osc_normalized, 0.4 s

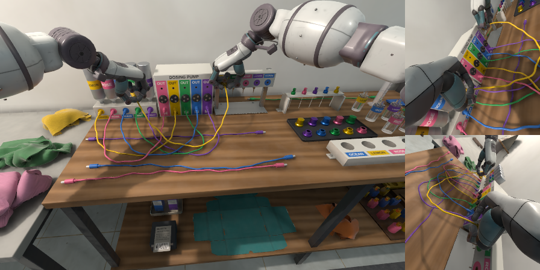R 941 -152 940, 18 -3 -98, 5 100 -2, 4, tips 24 41 133, 27 76 135, 9 54 93. L 892 184 926, 19 2 -98, -70 71 -12, 0, tips 22 -50 134, 28 -66 136, 9 -56 78. Base. Head -5 38. Camera 262 -7 1248, 78 -6 -62, -8 -100 0

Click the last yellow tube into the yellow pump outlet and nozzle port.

[-0.142, -0.001, 0.159, 0.000, 0.000, 0.000, 0.92, 0.000, 0.000, 0.000, -0.001, 0.009, 0.000, 0.000, 0.000, 0.000, -0.008, 0.316, -0.317, 0.043, 0.084, 0.426, 1.00, -0.005, 0.020, 0.016, -0.005, -0.019, 0.019, 0.000, 0.000, 0.000, -0.002, 0.000, 0.000, 0.000, 0.000]
